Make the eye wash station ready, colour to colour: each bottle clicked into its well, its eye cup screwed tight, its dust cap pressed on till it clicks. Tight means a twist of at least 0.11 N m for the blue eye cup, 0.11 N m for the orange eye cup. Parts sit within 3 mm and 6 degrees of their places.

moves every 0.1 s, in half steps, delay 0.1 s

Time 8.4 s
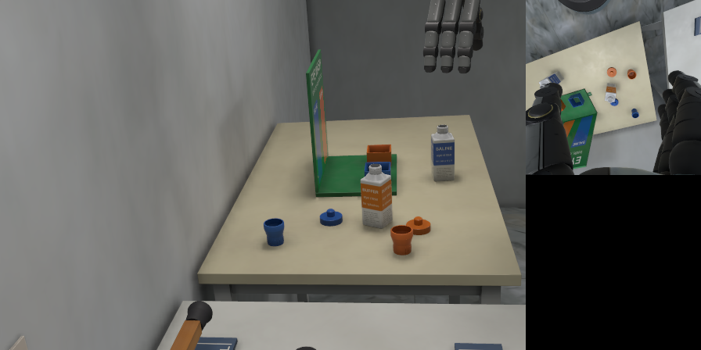C521 R585567568500600500447500415152t500408676i530590678m500590678r470590678e677429584

hold
B505500500
B518500500
B530500500
B534500500
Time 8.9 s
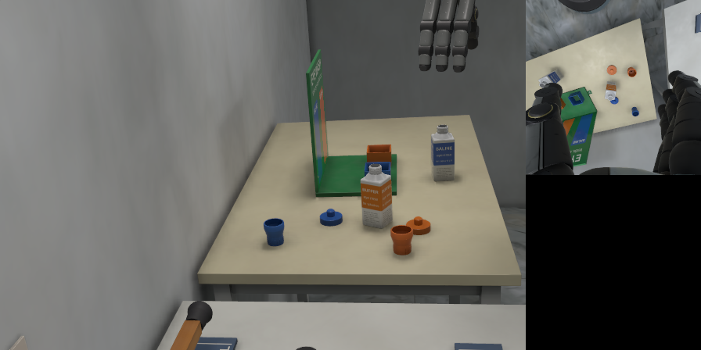C521 R582567570500600500447500415152t500408676i530590678m500590678r470590678e675429585

B527500500
hold
hold
hold
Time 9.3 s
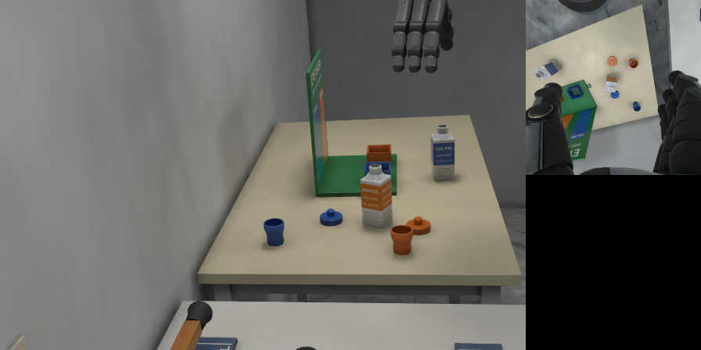C521 R573568575500600500447500415152t500408676i530590678m500590678r470590678e665429591

hold
hold
hold
R500502500
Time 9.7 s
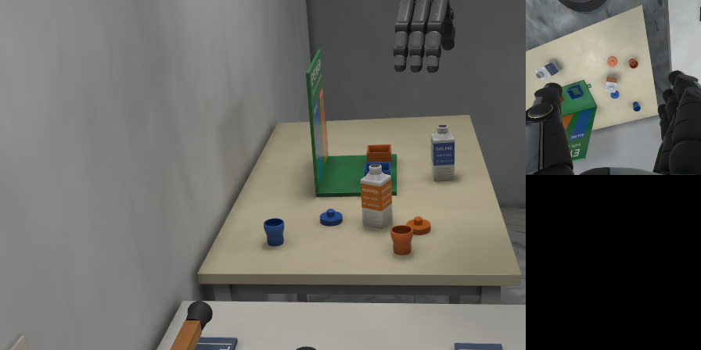C521 R574567575500600500447500415152t500408676i530590678m500590678r470590678e665429591

R493516505t500503500i500497500m500497500r500497500
R484532511500502500500t500507500i500493500m500493500r500493500
R473554519500504500500t500510500i500490500m500490500r500490500
R464572525500504500500t500510499i500490499m500490499r500490499
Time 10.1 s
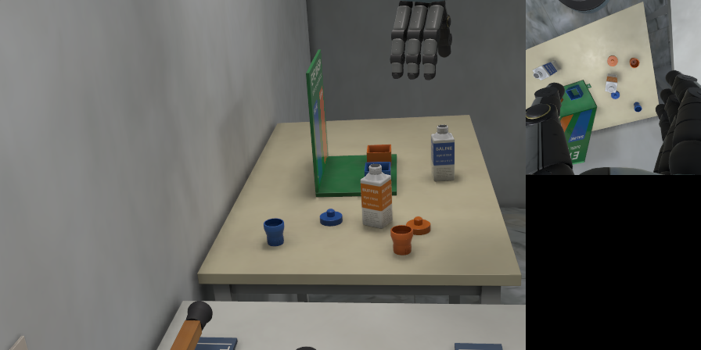C521 R572572576500600500446500416149t500413677i530585679m500585679r470585679e662431592

R458584530500504500500t500509499i500490499m500490499r500490499
R456586530500504502500t500507500i500490500m500490500r500490500
R456586530500506502500t500507500i500490500m500490500r500490500
R456586530500506502500t500507500i500489500m500489500r500489500
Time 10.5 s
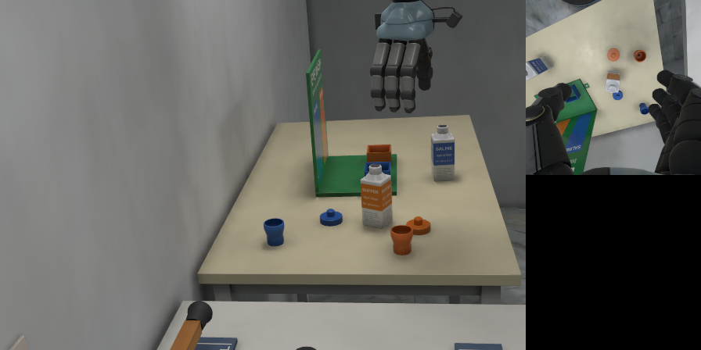C521 R563590583501600500443500418125t500423676i530572678m500572678r470572678e648441597

R455586530500504502500t500507500i500489500m500489500r500489500
R456584530500504502500t500508499i500489500m500489500r500489500
R458582530500504502500t500508499i500489500m500489500r500489500
R460578527500504502500t500509499i500488500m500488500r500488500
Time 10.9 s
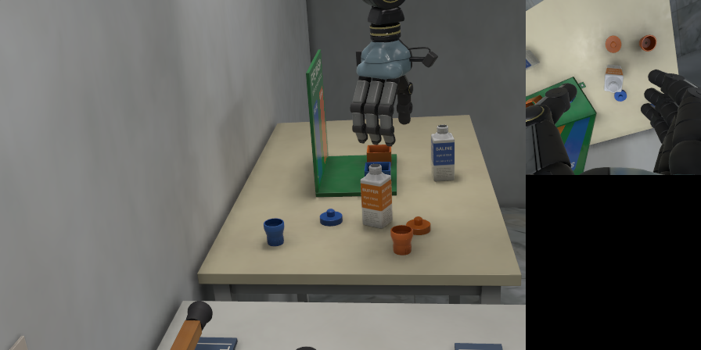C521 R553609589501600500440501420103t500432676i530558678m500558678r470558678e634455601

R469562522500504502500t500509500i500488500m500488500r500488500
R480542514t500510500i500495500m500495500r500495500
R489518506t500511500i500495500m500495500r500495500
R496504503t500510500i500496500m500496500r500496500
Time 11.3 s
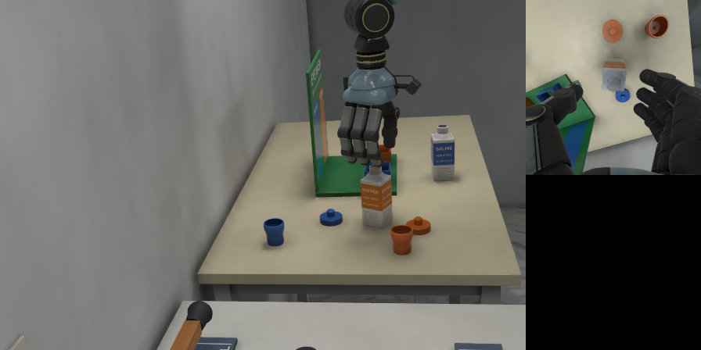C521 R547621593501600500439500421082t500442676i530547678m500547678r470547678e625466604

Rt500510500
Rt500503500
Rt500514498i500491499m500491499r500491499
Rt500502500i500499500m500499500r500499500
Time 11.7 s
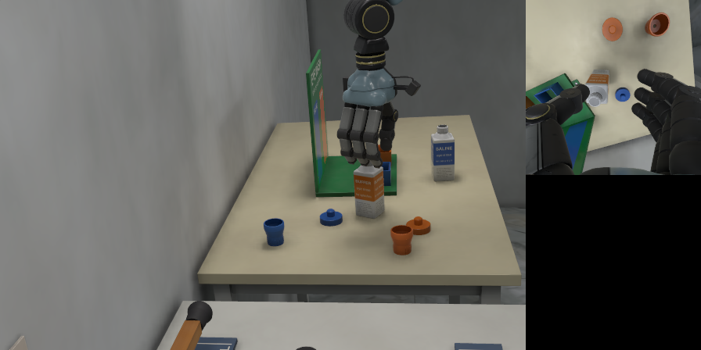C521 R547621593500600500439500421069t500451676i530543678m500543678r470543678e624466604

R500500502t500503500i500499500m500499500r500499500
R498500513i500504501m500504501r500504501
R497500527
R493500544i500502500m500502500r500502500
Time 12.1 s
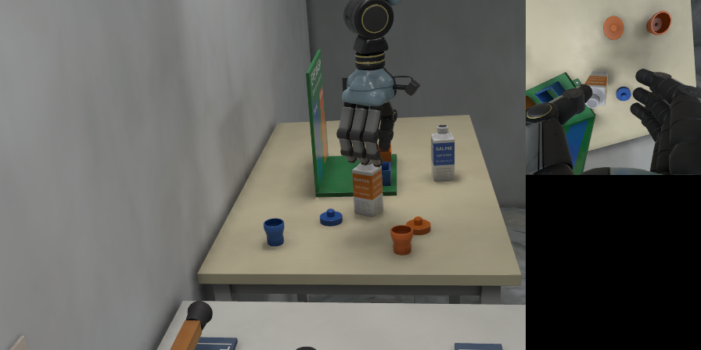C521 R547621595500600500439500421063t500455675i530542678m500542678r470542678e624467604

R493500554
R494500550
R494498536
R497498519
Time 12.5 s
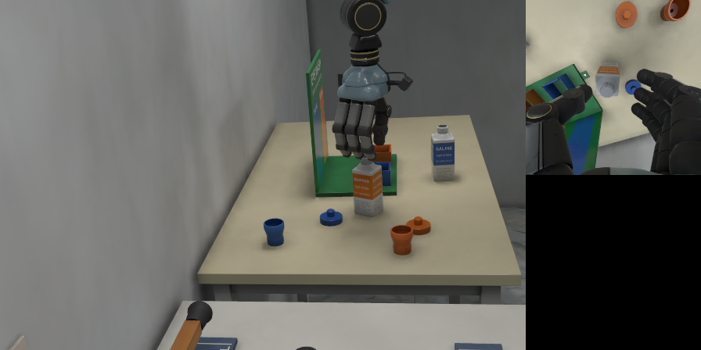C521 R545621605500600500439500421064t500455675i530543678m500543678r470543678e625468610

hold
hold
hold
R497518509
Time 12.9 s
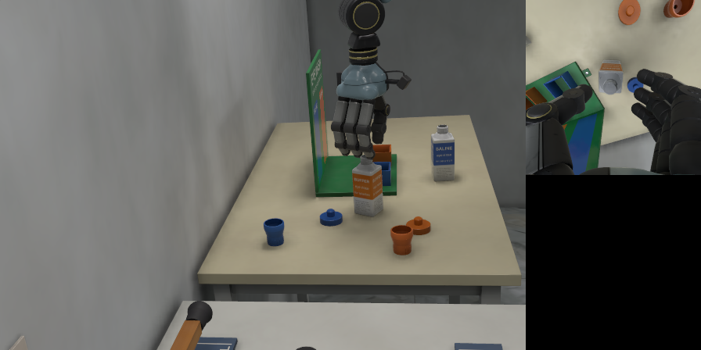C521 R545621607500600500439500421065t500455675i530543678m500543678r470543678e626469611

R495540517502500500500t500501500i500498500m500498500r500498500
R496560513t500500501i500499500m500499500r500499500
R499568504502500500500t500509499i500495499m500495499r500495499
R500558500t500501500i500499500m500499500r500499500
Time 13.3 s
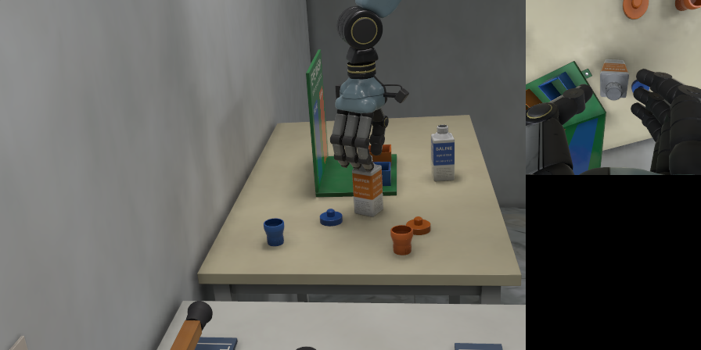C521 R544631609501600501439501421063t500456676i530542678m500542678r470542678e622474612

R500540500t500501500
R500520500t500511498i500494499m500494499r500494499
Rt500501500i500499500m500499500r500499500
Rt500505500i500497500m500497500r500497500
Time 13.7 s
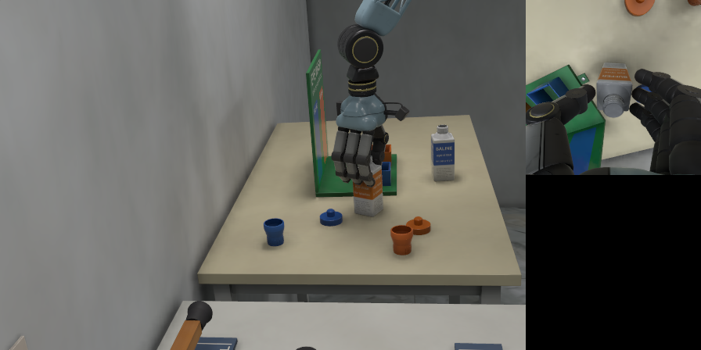C521 R544638609501600501439502421052t500463675i530538677m500538677r470538677e618480612

Rt500498501
Ri500496501m500496501r500496501
Ri500493500m500493500r500493500
Ri500490500m500490500r500490500
Rt500508498i500497499m500497499r500497499
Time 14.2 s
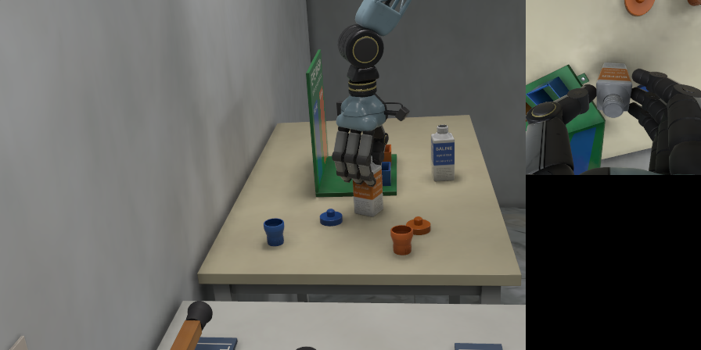C521 R544638609501600501439502421050t500462676i530534678m500535678r470534678e618480612

Rt500521494i500494498m500493498r500494498
Rt500534488i500489496m500488496r500489496
Rt500534487i500485495m500483495r500485495
R500496500500502500500t500533488i500482495m500479494r500482495
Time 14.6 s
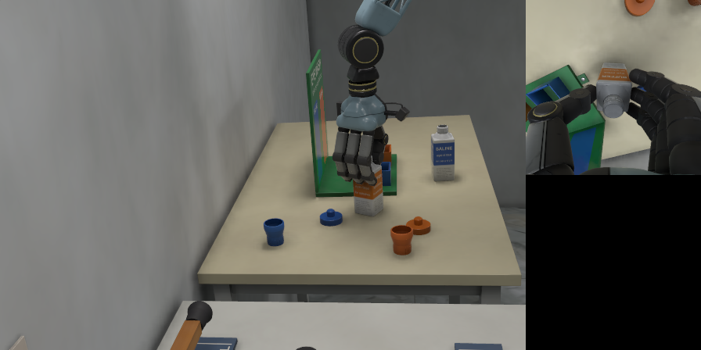C521 R544639609501600501439502421044t500466675i530532678m500533678r470532678e618480612

R500478502500506500500i500481495r500481495
R503458508500512500500
R509440527500524500500
R513430551500532500500
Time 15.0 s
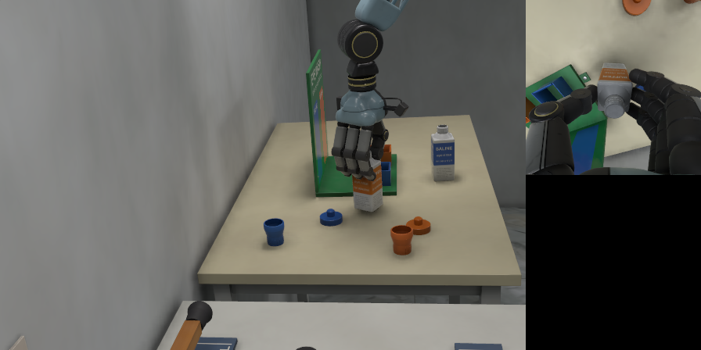C521 R545634610501600501435502424042t500468674i530531678m500533678r470531678e620477611

R516438570498536500500
R520452582498536500500
R521466588500538500500
R521474588500538500500
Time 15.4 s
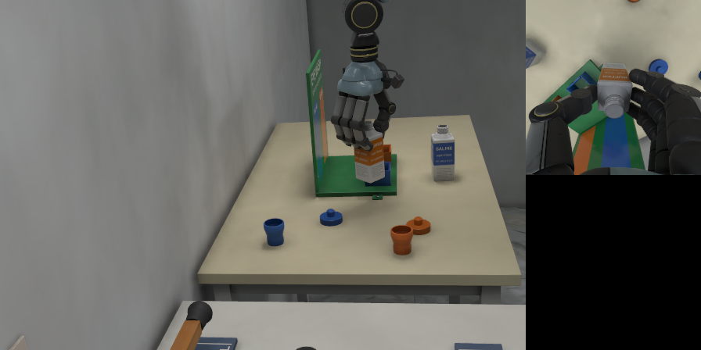C521 R548622623500600501418501443042t500468675i530531678m500533678r470531678e628469616

R522478590500536500500
R522482594500536500500
R522488592500536500500
R524490591500536500500
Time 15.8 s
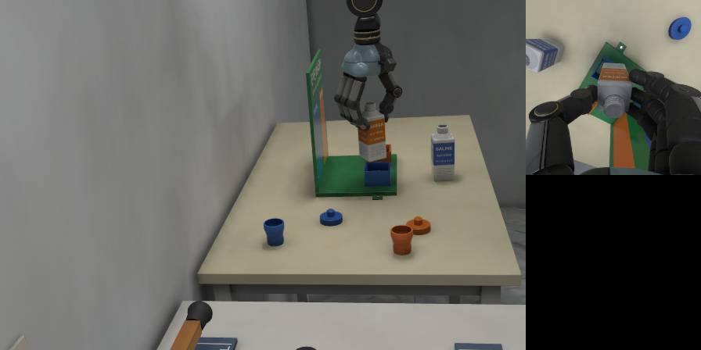C521 R553617643500600500405500468042t500468675i530531678m500533678r470531678e633467622

R524492591500536500500
R524496593500536500500
R522504592502536500500
R519512584502536500500
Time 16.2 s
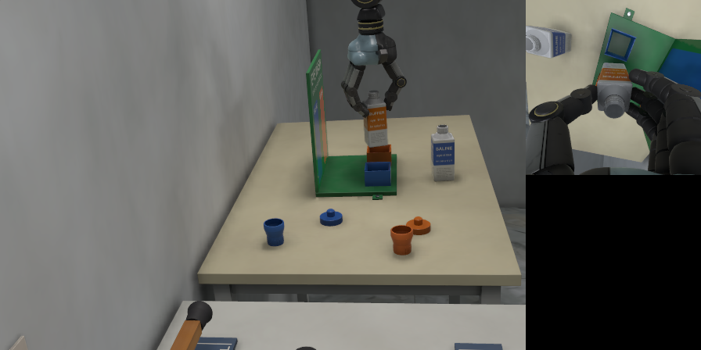C521 R558616663500600500400500495042t500468675i530531678m500533678r470531678e636468629

R515522562500528502500
R510528537500520502500
R505518515
hold
